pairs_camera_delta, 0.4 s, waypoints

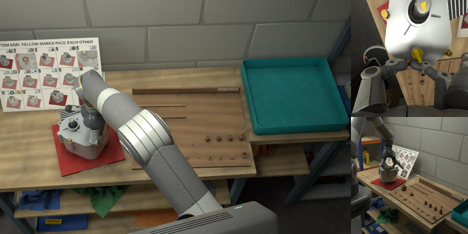R -273 55 1470, -4 54 84, 15 -83 54, 5, tips 0 -16 159, 30 124 157, 0 12 161, -30 120 161. Base. Camera 1441, 4 -54 -84

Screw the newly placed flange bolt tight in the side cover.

position x=+0 y=+1 z=+1 rotation rx=-2.1 ry=+21.8 rz=+33.7 grip=-5 thumb thumb_x=+0 thumb_y=+3 thumb_z=-3 index index_x=+0 index_y=-7 index_z=+7 middle middle_x=+0 middle_y=-5 middle_z=-4 ring ring_x=+0 ring_y=-2 ring_z=+3 | base forward=+0 left=+0 turn_left=+0.0
